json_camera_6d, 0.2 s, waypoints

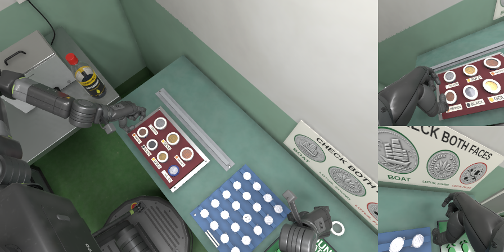R 363 269 779, 4 16 99, 98 -21 0, 41, tips 15 8 117, 15 86 118, 6 43 74, -10 40 66, -22 39 59. L -191 -6 926, 28 52 81, -64 73 -24, 14, tips 17 -26 106, 17 -68 108, 6 -44 74, -10 -40 66, -22 -39 60. Base. Camera 911, -9 -39 -92
{"right": {"position": [0.363, 0.269, 0.779], "rotation": [-0.206, -0.964, 0.166, 0.978, -0.210, -0.002], "gripper": 0.041, "thumb": [0.015, 0.008, 0.117], "index": [0.015, 0.086, 0.118], "middle": [0.006, 0.043, 0.074], "ring": [-0.010, 0.040, 0.066], "little": [-0.022, 0.039, 0.059]}, "left": {"position": [-0.191, -0.006, 0.926], "rotation": [0.714, 0.455, -0.533, -0.644, 0.726, -0.243], "gripper": 0.014, "thumb": [0.017, -0.026, 0.106], "index": [0.017, -0.068, 0.108], "middle": [0.006, -0.044, 0.074], "ring": [-0.010, -0.040, 0.066], "little": [-0.022, -0.039, 0.060]}, "base": [0.000, 0.000, 0.000]}

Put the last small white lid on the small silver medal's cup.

{"right": {"position": [0.420, 0.292, 0.773], "rotation": [-0.083, -0.985, 0.154, 0.994, -0.093, -0.058], "gripper": 0.042, "thumb": [0.015, 0.007, 0.117], "index": [0.015, 0.086, 0.119], "middle": [0.006, 0.043, 0.074], "ring": [-0.010, 0.040, 0.066], "little": [-0.021, 0.039, 0.059]}, "left": {"position": [-0.191, -0.006, 0.926], "rotation": [0.714, 0.454, -0.533, -0.644, 0.726, -0.243], "gripper": 0.015, "thumb": [0.017, -0.026, 0.106], "index": [0.017, -0.068, 0.108], "middle": [0.006, -0.044, 0.074], "ring": [-0.010, -0.040, 0.065], "little": [-0.021, -0.039, 0.060]}, "base": [0.000, 0.000, 0.000]}
